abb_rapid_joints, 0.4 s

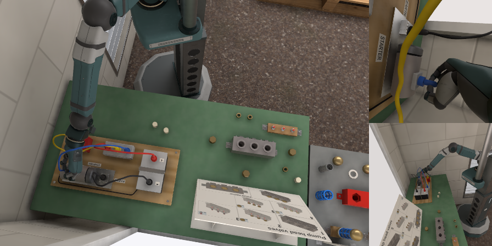R joints -54 59 76 -17 -63, 533 617 113, 77 15 -62, -17 99 3, 0, tips 15 35 105, 19 55 108, 6 46 62. Torso joints 700. Base. Camera 127 849 1174, -7 -29 -96, -97 23 1
MoveAbsJ [-54.2,58.9,76.4,-16.8,-63.3], vmax, fine, tool0;
g_MoveTo 0.3;
Set_thumb [14.6,35.0,105.5];
Set_index [18.8,54.8,108.3];
Set_middle [6.5,45.7,62.1];
Set_torso [699.8];
Set_base [0.0,0.0,0.0];

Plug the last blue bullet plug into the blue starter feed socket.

MoveAbsJ [-54.1,58.8,76.7,-16.4,-63.6], vmax, fine, tool0;
g_MoveTo 0.0;
Set_thumb [19.7,55.1,93.1];
Set_index [23.8,31.8,91.6];
Set_middle [6.5,45.1,61.5];
